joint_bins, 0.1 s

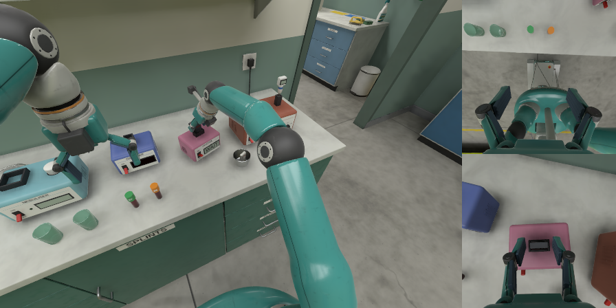R joints -4 50 51 -12 47 -14, 751 -181 137, 54 18 -82, 30 -95 0, 50. L joints -31 27 61 -17 102 29, 462 82 312, 0 0 -100, 0 -100 0, 96. Torso joints 497. Camera 134 -35 615, 62 -30 -72, -43 -90 0

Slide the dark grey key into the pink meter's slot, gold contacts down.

128 128 128 128 128 128 132 128 128 128 128 128 128 255 128
